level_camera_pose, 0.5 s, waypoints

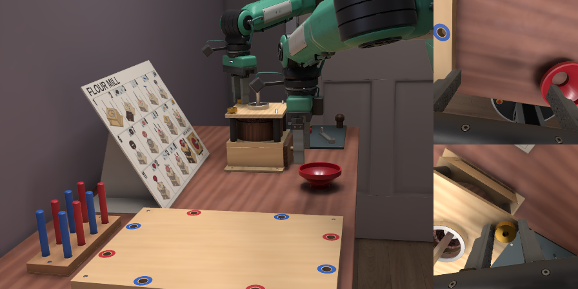R 52 289 1533, 1 100 0, -47 0 88, 32. L 162 328 1124, 0 100 0, 25 0 97, 110. Base. Camera 1253, -1 26 96, 100 6 0
R513572633501600500453500588032 L540582531500600500525500597110 B500500500

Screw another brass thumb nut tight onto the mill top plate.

R513572633501600500440500580032
